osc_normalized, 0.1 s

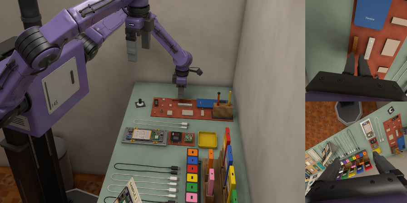R 419 61 493, 0 0 -100, 0 100 0, 94. L 426 526 44, 1 0 -100, 28 -96 1, 14. Base. Camera 837 -819 955, -32 76 -56, 92 39 0

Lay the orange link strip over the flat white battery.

[0.000, 0.000, 0.000, 0.000, 0.000, 0.000, -1.00, 0.003, 0.003, -0.002, 0.000, 0.000, 0.000, 0.70, 0.000, 0.000, 0.000]
